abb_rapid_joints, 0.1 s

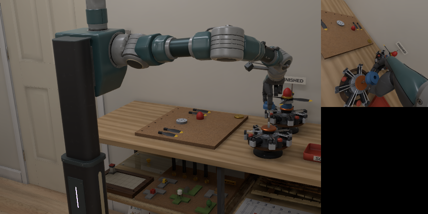R joints 48 103 -67 92 126 -44 -51, 408 -528 205, -1 -1 -100, 91 41 -1, 39, tips 17 18 124, 24 71 125, 7 72 125, -10 43 56, -22 41 51. Torso joints 777. Base. Camera -1105 -952 695, 82 49 -30, 50 -86 -5
MoveAbsJ [48.1,102.7,-66.7,91.6,126.4,-44.4,-50.6], vmax, fine, tool0;
g_MoveTo 38.9;
Set_thumb [16.5,17.7,124.3];
Set_index [24.0,70.9,125.2];
Set_middle [6.6,72.3,125.3];
Set_ring [-9.8,42.9,56.2];
Set_little [-22.1,41.4,50.9];
Set_torso [776.7];
Set_base [0.0,0.0,0.0];

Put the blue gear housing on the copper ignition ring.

MoveAbsJ [48.3,102.6,-67.7,91.2,127.7,-43.7,-52.0], vmax, fine, tool0;
g_MoveTo 24.1;
Set_thumb [17.1,29.2,122.3];
Set_index [22.8,65.4,124.0];
Set_middle [6.3,66.6,124.0];
Set_ring [-10.0,42.3,55.9];
Set_little [-21.8,41.4,50.9];
Set_base [0.0,-0.1,0.0];
